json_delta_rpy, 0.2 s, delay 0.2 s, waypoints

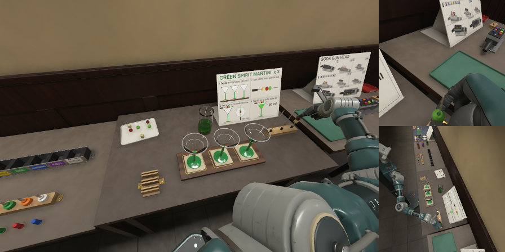R 172 -860 940, 43 -4 -90, -10 -100 0, 5, tips 17 33 124, 17 61 125, 7 45 63, -10 43 56, -22 42 51. Base. Head -38 46. Camera 113 -54 1418, 55 -42 -72, -61 -79 0

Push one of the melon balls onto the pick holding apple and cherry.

{"arm": {"position": {"x": -1.4, "y": -0.3, "z": 0.8}, "rotation": {"roll": 0.1, "pitch": 0.5, "yaw": 0.2}, "thumb": {"thumb_x": -0.1, "thumb_y": -1.2, "thumb_z": 0.1}, "index": {"index_x": -0.1, "index_y": 1.4, "index_z": 0.2}, "middle": {"middle_x": 0.0, "middle_y": 0.0, "middle_z": -1.0}, "ring": {"ring_x": -0.5, "ring_y": -0.4, "ring_z": -0.1}, "little": {"little_x": 0.7, "little_y": -0.8, "little_z": 0.7}}, "base": {"forward": 0.0, "left": 0.2, "turn_left": 0.0}, "head": {"pan": 0.2, "tilt": 0.0}}
